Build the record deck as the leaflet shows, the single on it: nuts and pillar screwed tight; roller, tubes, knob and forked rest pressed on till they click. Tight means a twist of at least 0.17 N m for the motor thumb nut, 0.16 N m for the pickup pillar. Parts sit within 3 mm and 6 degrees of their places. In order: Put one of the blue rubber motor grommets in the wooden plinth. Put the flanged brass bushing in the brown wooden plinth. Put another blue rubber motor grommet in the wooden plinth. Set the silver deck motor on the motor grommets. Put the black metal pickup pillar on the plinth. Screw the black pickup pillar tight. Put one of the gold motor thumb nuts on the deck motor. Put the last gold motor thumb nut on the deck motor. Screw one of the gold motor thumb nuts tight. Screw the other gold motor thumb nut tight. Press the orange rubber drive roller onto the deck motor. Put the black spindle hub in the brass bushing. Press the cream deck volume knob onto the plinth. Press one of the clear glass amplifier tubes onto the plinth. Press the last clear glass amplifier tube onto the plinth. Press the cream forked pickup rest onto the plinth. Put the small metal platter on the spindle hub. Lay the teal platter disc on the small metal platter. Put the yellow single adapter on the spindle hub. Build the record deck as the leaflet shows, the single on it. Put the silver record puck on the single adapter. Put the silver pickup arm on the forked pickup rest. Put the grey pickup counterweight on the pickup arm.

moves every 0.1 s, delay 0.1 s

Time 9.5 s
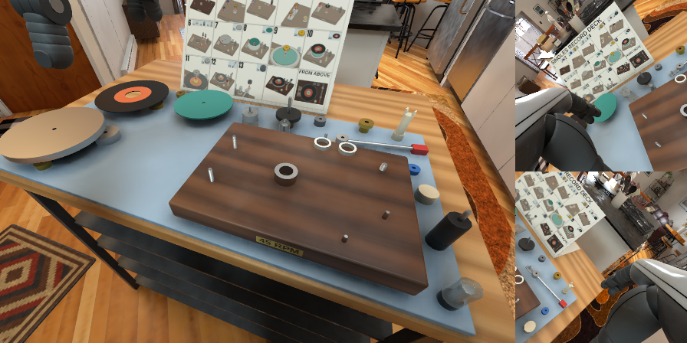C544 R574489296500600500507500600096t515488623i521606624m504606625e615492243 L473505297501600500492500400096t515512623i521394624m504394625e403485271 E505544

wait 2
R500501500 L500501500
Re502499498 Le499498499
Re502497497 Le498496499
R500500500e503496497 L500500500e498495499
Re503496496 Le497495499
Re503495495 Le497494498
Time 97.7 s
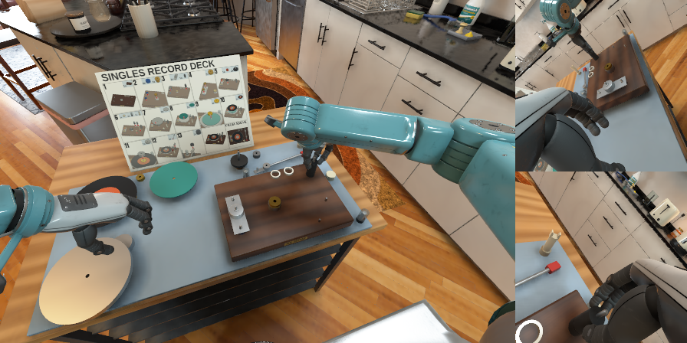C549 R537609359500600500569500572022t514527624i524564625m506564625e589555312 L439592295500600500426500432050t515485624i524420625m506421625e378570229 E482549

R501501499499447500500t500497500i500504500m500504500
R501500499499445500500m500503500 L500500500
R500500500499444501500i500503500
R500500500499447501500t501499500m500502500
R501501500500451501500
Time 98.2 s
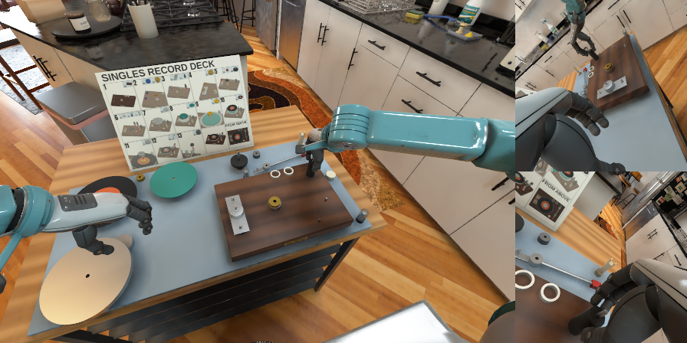C549 R537609359501600499478501598029t514524624i524568625m506568625e608549301 L439592295500600500426500432050t515485624i524420625m506421625e378570229 E482549

R501500500500455501500i500501500
R501499501500459501500
R500499501500462501500
R500500501499462501500
R500500501499461501500
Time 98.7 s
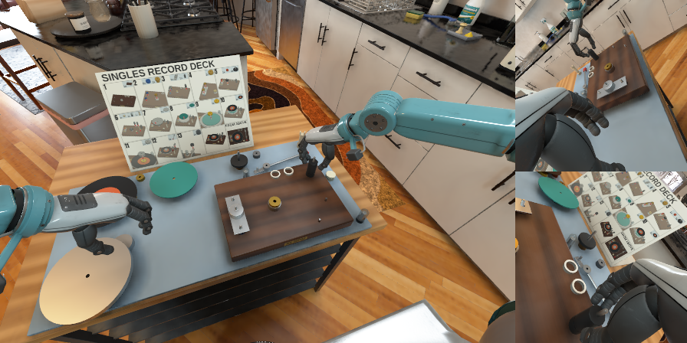C549 R537609359501600500416501554031t515524624i524570625m506570625e609546300 L439592295500600500426500432050t515485624i524420625m506421625e378570229 E482549

R500500500500460501500e483504515
R499500500500455500500
R499499500500449500500t500501500i500499500
R499500500500447501500t500504500i500496500m501496500
R499499500500451500500
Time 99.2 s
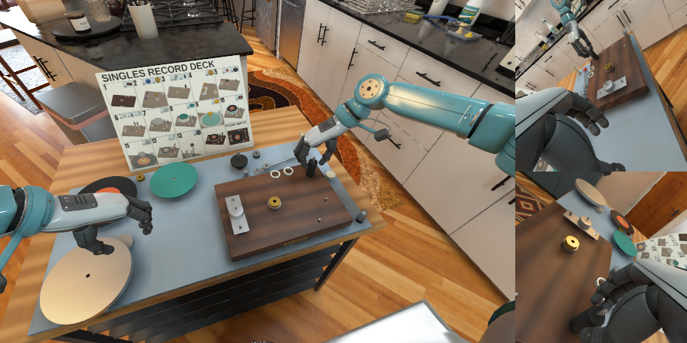C549 R537609359500600500403500474030t515524624i524569625m506569625e595550311 L439593295500600500426500432050t515485624i524420625m506421625e378570229 E482549

R499499499500468499500t500504500i500496500
Rt500504500i500496500m500496500
R501501500500512499500t500501500i499500500m500501500
R501501500500533499500t501506498i499499499m500499499e532496485
R501501500500547500500t502513496i499496498m500496498
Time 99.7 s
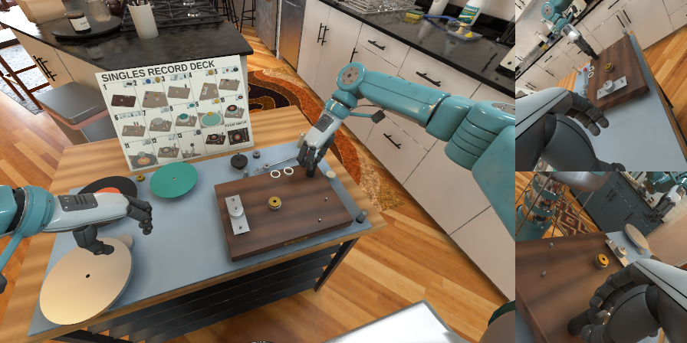C549 R537609359500600500412500452023t515527624i524565625m507565625e593550312 L439593295500600500426500432050t515485624i524420625m506421625e378570229 E482549

R500500500500553500500t502518495i499492498m499493498
R500499500500550500500t502516495m499493498
R500499500501545501500i499491498m499492498
R499500500501542501500t502516495i499490497
R499500500500539500500
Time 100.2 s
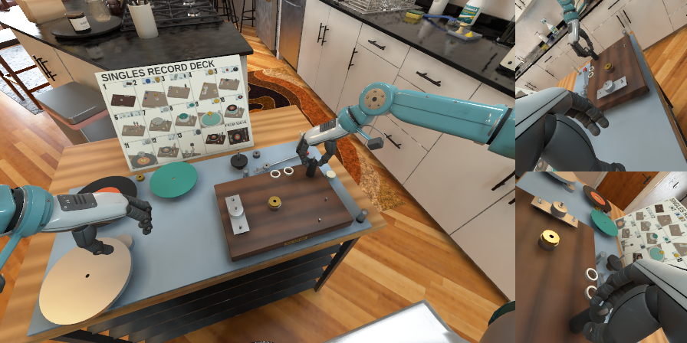C549 R538609359501600500407501538018t515530623i524564625m506563624e609546301 L439592295500600500426500432050t515485624i524420625m506421625e378570229 E482549

R499500500500537500500
R500500500500538501500
R500500500500541501500
R499500500501543500500
R499500501501547499500
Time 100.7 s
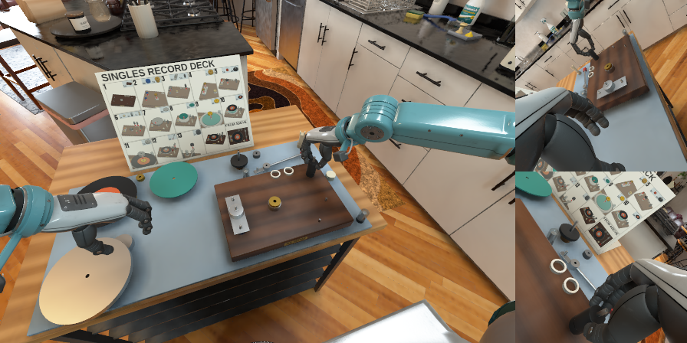C549 R537609358500600499455501590018t514530624i524563625m506563625e609548300 L439592295500600500426500432050t515485624i524420625m506421625e378570229 E482549

R500499501500552500500e474512520
R500499501500555500500
R500499501500556499500
R500499501500554499500e456514523
R500499501500550499500
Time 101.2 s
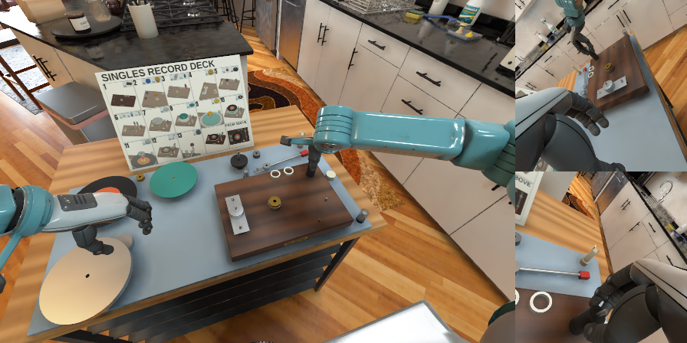C549 R537609359499600500548501588018t513530624i524563625m506563625e592555311 L439592295500600500426500432050t515485624i524420625m506421625e378570229 E482549

R500499500500536498500t504517495i498492498
hold
R500499500500504499500
hold
Rt504516495
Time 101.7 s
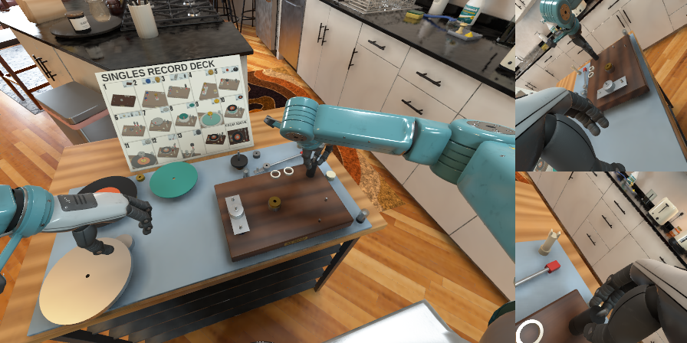C549 R537609359500600501579500561018t513530624i524563625m505563625e584558314 L439592295500600500426500432050t515485624i524420625m506421625e378570229 E482549

R501499501499501500500t502508498i499496499m500497499
R501499501499502500500t500499500i500501500m500501500
R500499500500490500500
R500500500500471500500t500499500i500502500m500502500
R501500500499455500500t500499500i500502500m500502500e537486486
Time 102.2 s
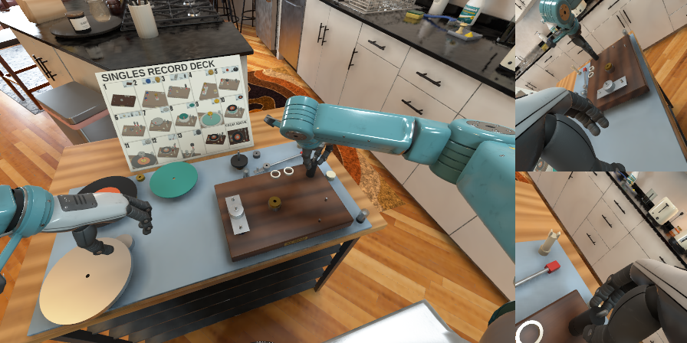C549 R537609359500600500572500569022t513528624i524564625m505565625e588557313 L439592295500600500426500432050t515485624i524420625m506421625e378570229 E482549

R501500500499448500500t500497500i500504500m500503500
R500501499499445500500m500503500
R500501499500445501500t500498499
R501500499500447501500t501499500i500501500m500502500e530483478
R501500499499451501500i500501500
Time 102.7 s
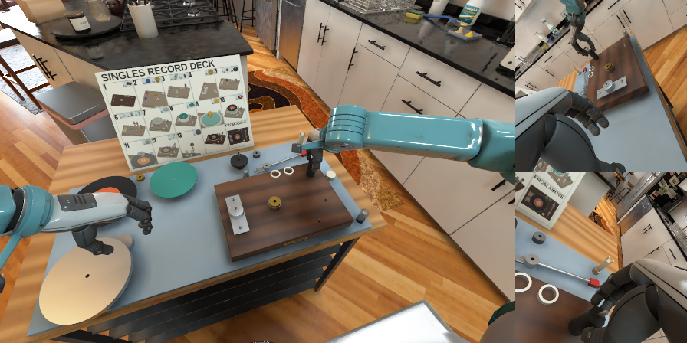C549 R537609359501600500485500599029t513524624i524568625m505568625e608549302 L439592295500600500426500432050t515485624i524420625m506421625e378570229 E482549

R501500500499455501500i500501500m501501500
R501501501499459501500e506489497
R500500501500462501500t501500500
R500499501500464501500
R500500500499463501500m500501500
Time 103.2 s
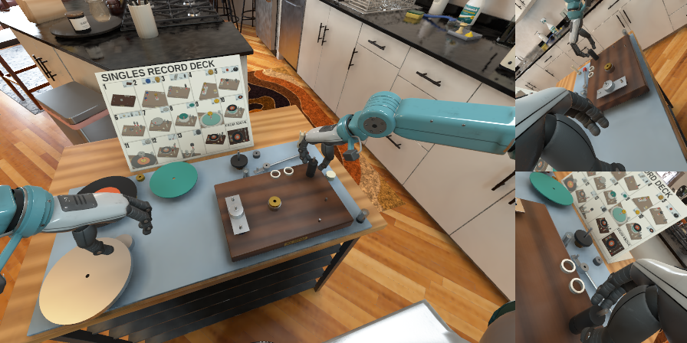C549 R537609359501600500419501559031t515524624i524569625m506569625e610544300 L439592295500600500426500432050t515485624i524420625m506421625e378570229 E482549

R500500500500461500500
R499500500500457501500
R499500500500451501500
R499500500500448500500t500503500i500496500m500496500
R499500500500449500500t500504500
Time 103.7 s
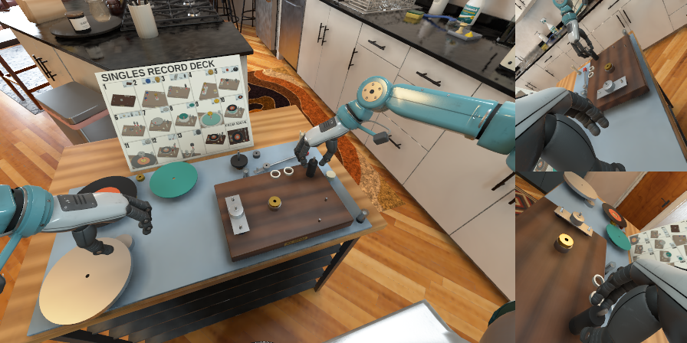C549 R537609359500600500401500483031t515524624i524569625m506570625e597549310 L439592295500600500426500432050t515485624i524420625m506421625e378570229 E482549

R499499500499458500500i500496500m500496500
R500499500500477499500t500503500i500496500m500496500
R501500500500500498500t500501500i500501500m500500501
R501501499500524499500t500506499i500498499m500498499
R501501500500541499500t501513496i499495498m500495497e539496479
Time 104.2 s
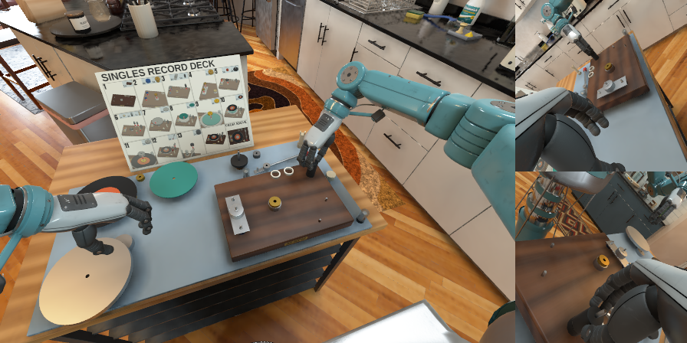C549 R537609359500600500416500446023t515527624i524565625m506565625e591550313 L439592295500600500426500432050t515485624i524420625m506421625e378570229 E482549

R501500500500550499500t502518495i499492498m500493497
R500500499501552500500
R500500499501547500500i499491498m499492498
R500500500500542501500t503516495i499490497
R500500500500540501500e515489488
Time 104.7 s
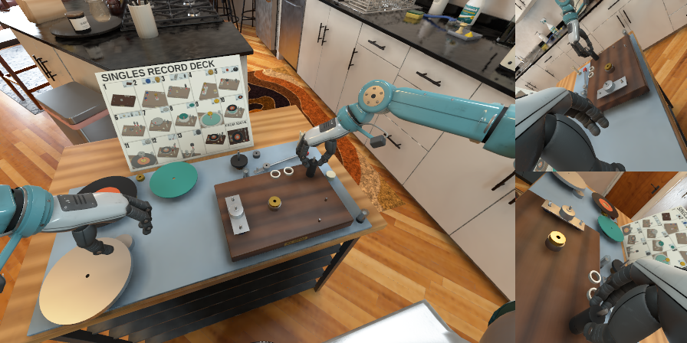C549 R538609359501600500404501529018t514530624i524563625m506563625e608546302 L439592295500600500426500432050t515485624i524420625m506421625e378570229 E482549

R500500499501538500500t503517495m500493497
R499500499501537500500
R499500500500538500500
R499500500500541500500
R499500500501545500500
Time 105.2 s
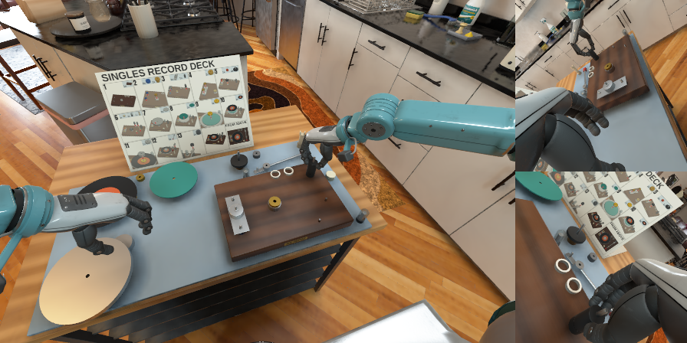C549 R537609359501600499447501585018t514530624i525563625m506563625e610546300 L439592295500600500426500432050t515485624i524420625m506421625e378570229 E482549

R499500500501550500500
R499500501501553500500
R499500501501555499500
R500499501500555499500t505517495
R500499501500552499500e457513521
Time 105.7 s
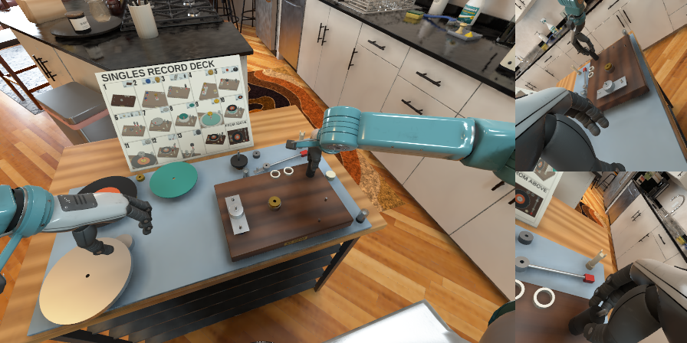C549 R537609359499600500537500593018t513530624i525563625m506563624e594554310 L439592295500600500426500432050t515485624i524420625m506421625e378570229 E482549

R500499501500546499500t504513496i498494498m500495498
R499499501500529499500t501505499i499498500m500498500
R500499501500510499500t499500500i500501500m500501500
R500499500500484499500t500499500i501501500m500501500
R500500500500463500500t501499500i501502500m500502500
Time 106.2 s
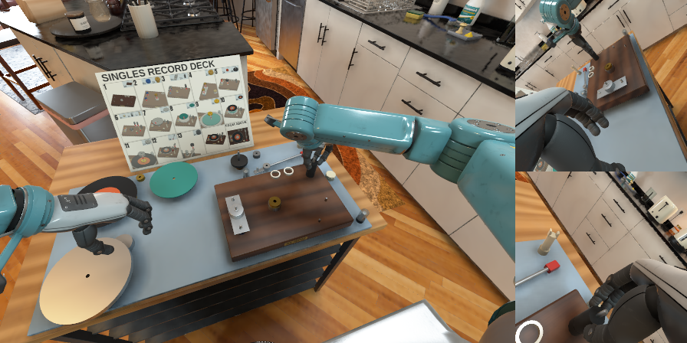C549 R537609359500600500578500563021t513528624i524564625m506564625e586557314 L439592295500600500426500432050t515485624i524420625m506421625e378570229 E482549

R500501500499451500500t501498500i500503500m500502500e540485483
R501501500499446500500t500497500i500504500m500504500
R501500500499445500500m500503500
R501500499499445500500i500501500
R500500499499449501500i500501500m500501500
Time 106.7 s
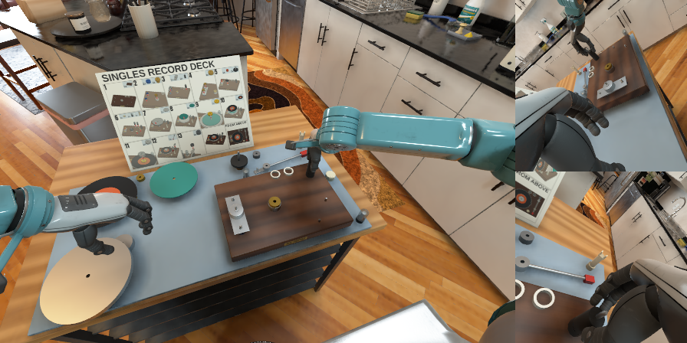C549 R537609359501600499496501600029t513524624i525568625m506568625e606550303 L439593295500600500426500432050t515485624i524420625m506421625e378570229 E482549

R500500499500453501500t501500500i499501500m500501500e517484488
R500500500500457501500i499502500m500501500
R501500501499460501500m500501500
R501500501499462501500
R500500501500463501500t501499500
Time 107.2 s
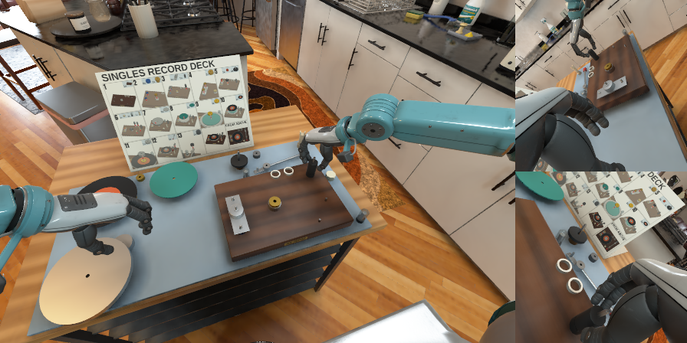C549 R538609359501600499424501565030t514524624i524570625m506569625e610544300 L439592295500600500426500432050t515485624i524420625m506421625e378570229 E482549

R499499501500462501500
R499499500500460500500
R499500500500455500500
R500500500500449501500t500501500m500499500
R500500500499448501500t500505500i500496500m500495500
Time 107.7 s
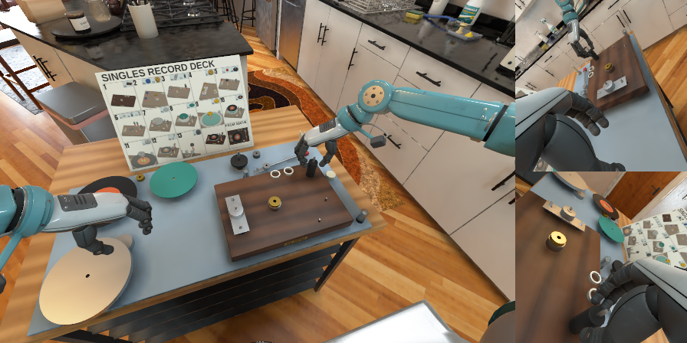C549 R537609359501600500400501495031t515523624i524570625m506570625e600549308 L439592295500600500426500432050t515485624i524420625m506421625e378570229 E482549

R499500499499451500500
R499500499500466499500t500504500m500495500
R500499500500485499500t500499500i500496500m500496500
R501500500500510499500
R501501500500532499500t500501500i500501500m500499500e531496485
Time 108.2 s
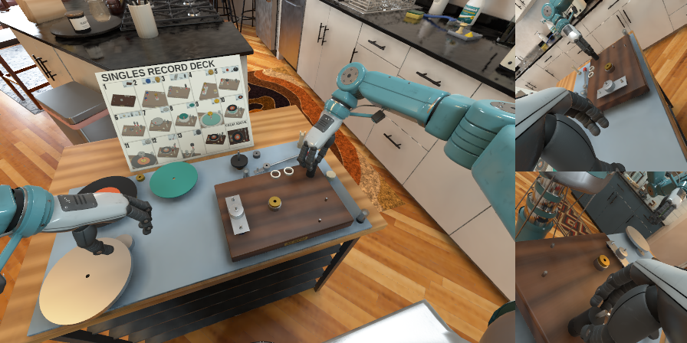C549 R537609359499600500419499441023t515526624i524564625m506563625e588551314 L439592295500600500426500432050t515485624i524420625m506421625e378570229 E482549

R501501500501546499500t501510498i499499499m500497498
R501500500501552499500t501517496i499495499m500493497
R501500500500550500500t502519494i499492498m500491496
R500500500500545500500
R500500500501541500500t502517495i499492498m499489496e519489485
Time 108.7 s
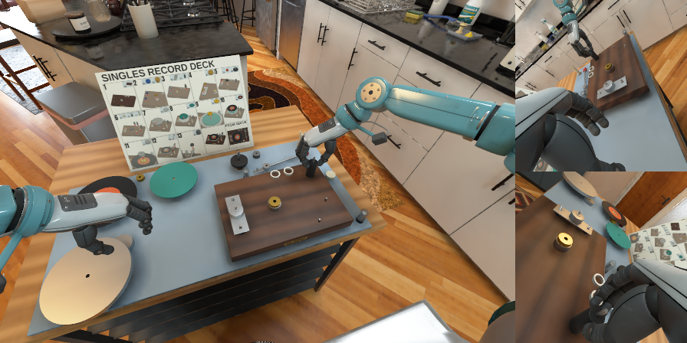C549 R538609359501600500402501521019t515530624i524564625m507563625e607547303 L439592295500600500426500432050t515485624i524420625m506421625e378570229 E482549

R500500499501539501500
R500500499500537501500
R500500499500537500500
R499500500500540500500
R499500500501543500500
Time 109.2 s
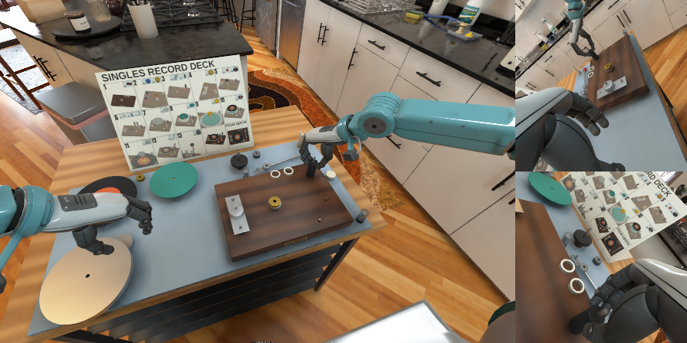C549 R538609359501600499439501579018t515530624i524563625m506562625e610545300 L439592295500600500426500432050t515485624i524420625m506421625e378570229 E482549

R500500500501546500500t503516495m500491496
R500500500501551500500m500492497
R499500500500555500500i499493498
R499500501500556500500t502515496e460516525
R499499501500554499500
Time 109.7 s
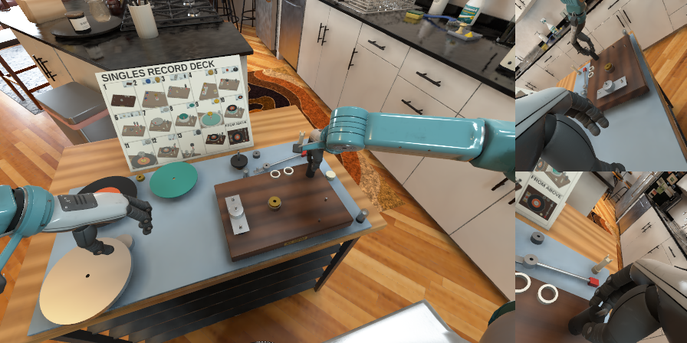C549 R537609359499600500526501597018t515530624i524563625m506562625e597553309 L439592295500600500426500432050t515485624i524420625m506421625e378570229 E482549

R499499501500550498500
R499499500500539499500e466509514
R500499500500520499500t504515496i499495498m500493497
Rt505514496
hold
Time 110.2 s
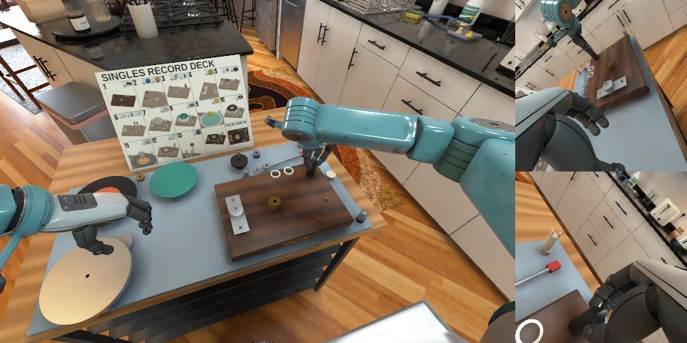C549 R537609359500600500579500561019t514529624i524563625m506562625e584557314 L439592295500600500426500432050t515485624i524420625m506421625e378570229 E482549

hold
R499499500499502500500t502508498i499497499m500496498
R499499501499500500500t500501500i500499500m500499500
R499500501500483500500t500499500i500501500m500501500
R500500500500463500500t500499500i500501500m500502500
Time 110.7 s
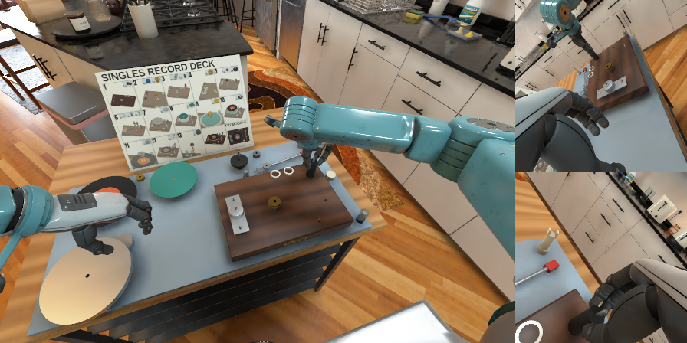C549 R537609359500600500578500563021t514528624i524563625m506563626e586556314 L439592295500600500426500432050t515485624i524420625m506421625e378570229 E482549

R500500500499451500500t500498500i500503500m500502500
R500500500499446500500t500498500i500503500m500502500e542483479
R501501499499444500500t500496500i500503500m500503500
R501501499499445500500
R501501499499449501500t500499500i500502500m500504500
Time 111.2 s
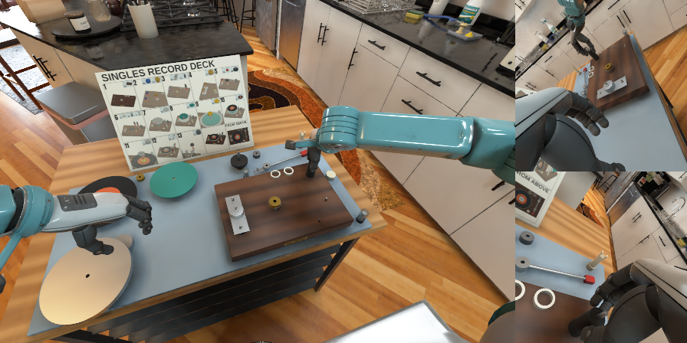C549 R537609359501600500496500600028t514524625i524567625m506567626e606549303 L439592295500600500426500432050t515485624i524420625m506421625e378570229 E482549

R501500500499453501500e517485487
R500500500500457501500i500502501
R500499500500460501500
R501500501499463501500
R501499502499463501500
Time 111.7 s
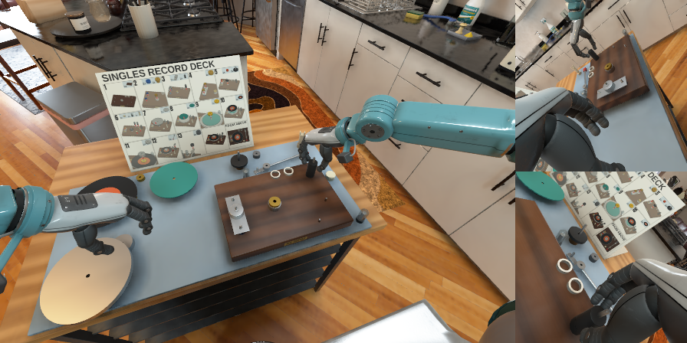C549 R537609359501600500424501565032t515523625i524570626m506570626e610544300 L439593295500600500426500432050t515485624i524420625m506421625e378570229 E482549

R500500501500462500500
R499500500500460500500t501500500
R499500499500455501500
R499500500500449501500t500502500i500497500m500498500
R499500500500448500500t500506500i500493500m500494500
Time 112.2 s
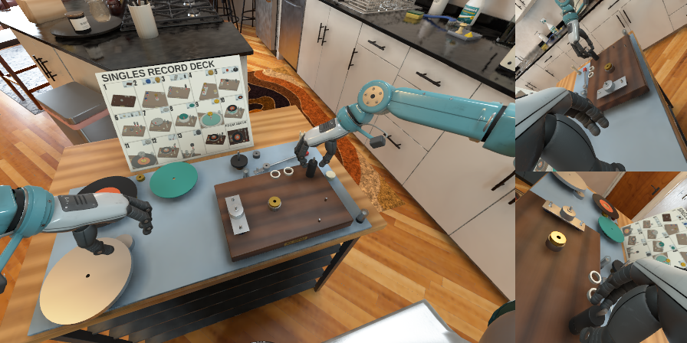C549 R538609359500600500400500495031t515524624i524570626m506570626e599549308 L439593295500600500426500432050t515485624i524420625m506421625e378570229 E482549

R499499500500450500500
R500499499500466500500t500505500i500495500m500494500
R500499500500486499500t500503499i499497499m500498499
R500500500500510498500t501512497i499494498m500496498e509496497
R500501500500531499500t501519493i498491496m500493496
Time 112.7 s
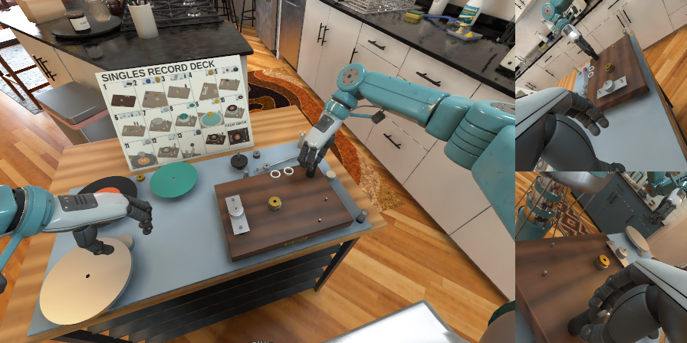C549 R537609359500600500419500442021t515527625i524563626m506563625e588550314 L439593295500600500426500432050t515485624i524420625m506421625e378570229 E482549

R501500500500545499500t502518494i499491497
R501500500500552500500t502519494i498490497m500493497e542491474
R500500500501550500500t503520494i498489497m499491497
R501500500501545500500
R501500500500541500500
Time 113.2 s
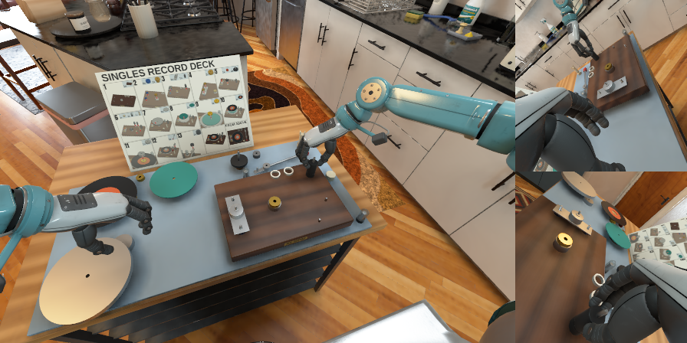C549 R537609359501600500402501521018t514529624i524562625m506563624e607546303 L439592295500600500426500432050t515485624i524420625m506421625e378570229 E482549

R501500500500539500500t503518495i498490497m500493498
R500500500501537500500t503517495
R500500500501537500500t503515495i499491497
R500501500500540500500t503514496m500494497
R500501500500543500500t503513497i499492498m500495498
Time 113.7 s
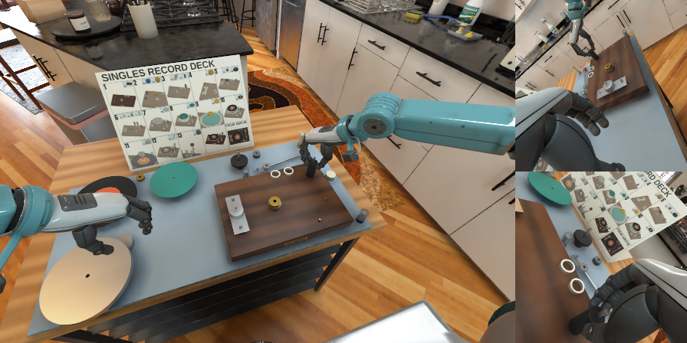C549 R537609359501600500439501579018t515530624i524562625m506563625e610545300 L439592295500600500426500432050t515485624i524420625m506421625e378570229 E482549

R500500500500546500500
R500500500500551500500
R500500500501555500500t502512497i498493498
R500500500501556499500t502511497m500496499e460515525
R500500501500554499500t502510497i498494498
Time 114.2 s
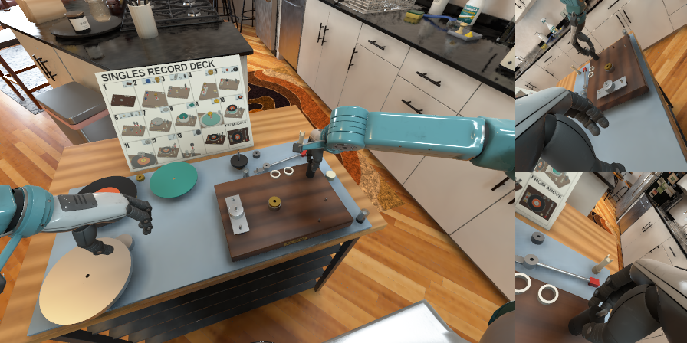C549 R537609359499600500526500597019t515529624i524562626m506563625e597552309 L439592295500600500426500432050t515485624i524420625m506421625e378570229 E482549

R500500501499550499500t503509498m500497499
R500500500499540499500t502506499i500497499m500499499
R499500499500523499500t500501500i501500500m500501500
R499500499500500499500t501500500i500501500m500501500
R500500500499475499500t501499500i500502500m500501500e519490495
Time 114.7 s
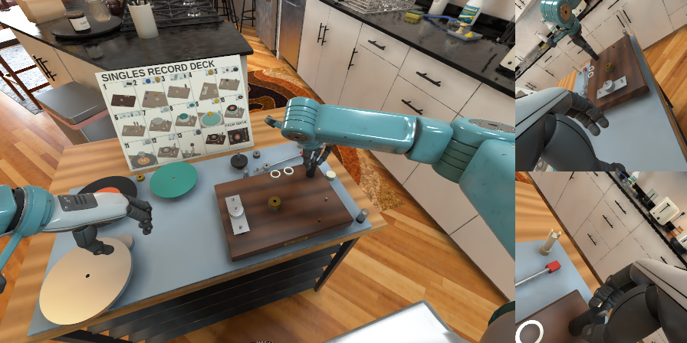C549 R537609359499600501580500560021t514528625i524562625m506564625e584557314 L439592295500600500426500432050t515485624i524420625m506421625e378570229 E482549

R500500500499457500500t501498500i500502500m500502500
R500500500499449500500t500498500i500503500m500503500
R501501499499445500500t500496500i500506500m500505500
R501501499499444500500t500498500e539483475
R501500499500447501500
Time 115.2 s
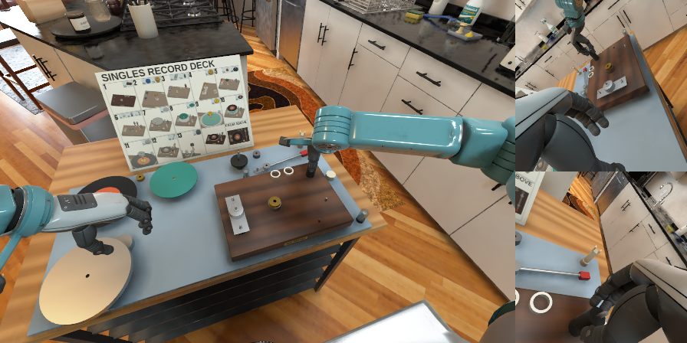C549 R537609359501600499508500600030t515524625i524568626m506568625e604549305 L439592295500600500426500432050t515485624i524420625m506421625e378570229 E482549

R500500500499451501500
R501501500499454500500e514486490
R501500501500458501500
R501499501500462501500i499500500
R500499501499463501500
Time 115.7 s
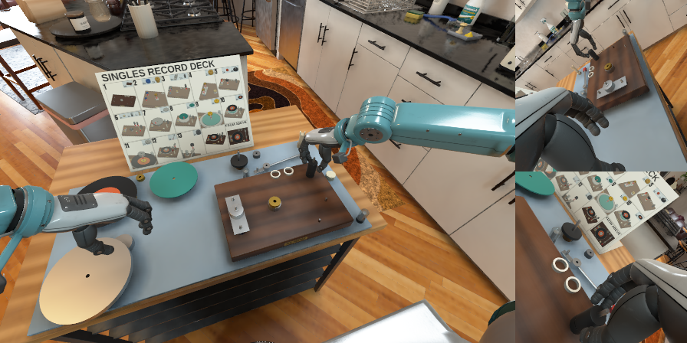C549 R537609358501600500430501571032t515524625i524570626m506570625e611544300 L439592295500600500426500432050t515485624i524420625m506421625e378570229 E482549

R500500501499463501500
R500500501500462501500
R499500500500461500500
R499499500500455500500
R499500500500448500500t500504500i500497500m500497500
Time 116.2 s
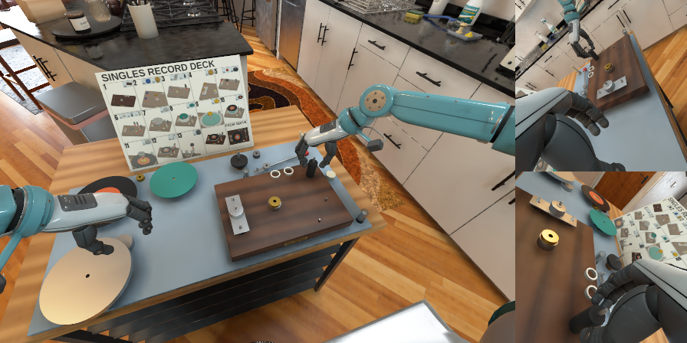C549 R537609359501600500400501509032t515524625i523570626m506570625e602547306 L439592295500600500426500432050t515485624i524420625m506421625e378570229 E482549

R499500500500448501500t500506500i500495500m500495500
R499499500499454500500t500506500i500495500m500495500
R500499500500471500500t500505500i500495500m500495500
R500500500500492499500t501506498i500498499m500499499
R500500500500517498500t501514496i499495498m500496498e516495493
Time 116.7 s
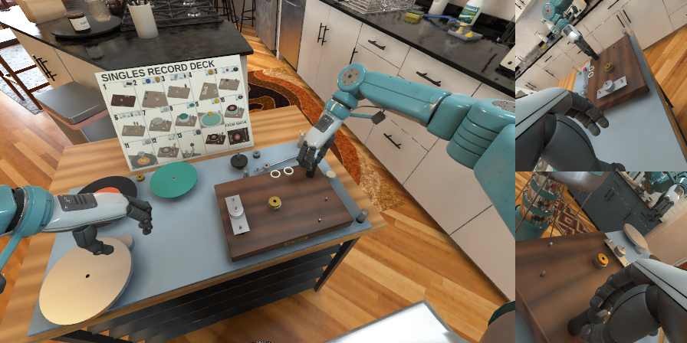C549 R537609359499600500420499440022t515528625i523564626m506564625e587550315 L439592295500600500426500432050t515485624i524420625m506421625e378570229 E482549

R500501500500537499500t501517494i499494497m500495497
R500500499501548500500t502519494i499493498m500493497
R500500499501552500500t503522492i499491497m499492496
R500500500500548500500t503523491i499490497m499491496
R500500500500543500500t503524491i498489497m499490496
